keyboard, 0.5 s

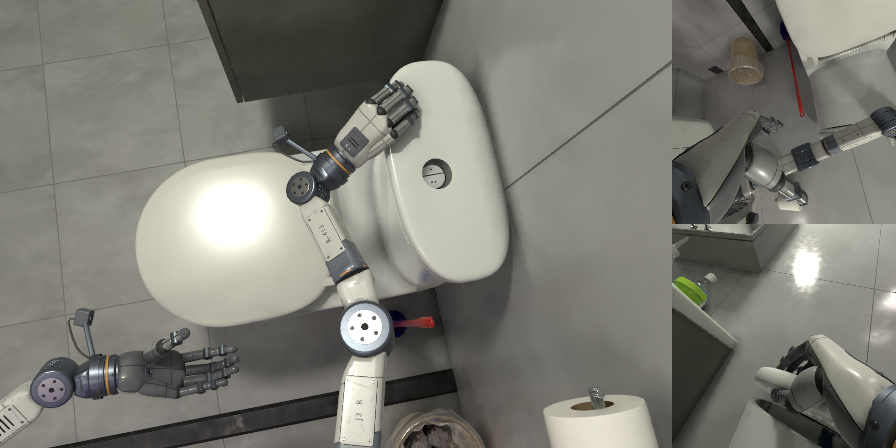R 120 839 385, 66 33 68, 30 -94 17, 23, tips 14 23 124, 22 61 125, 4 61 125, -13 60 121, -28 60 109. L -179 845 -26, 87 -35 34, -45 -85 27, 96, tips 15 12 123, 21 -105 124, 4 -107 125, -13 -107 122, -28 -104 102. Camera 1583, 2 98 19, 100 -2 0

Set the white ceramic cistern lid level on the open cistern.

R> d1 f4 x13 thumb -6 -32 14 index 1 15 6 middle 0 3 1 ring 0 3 1
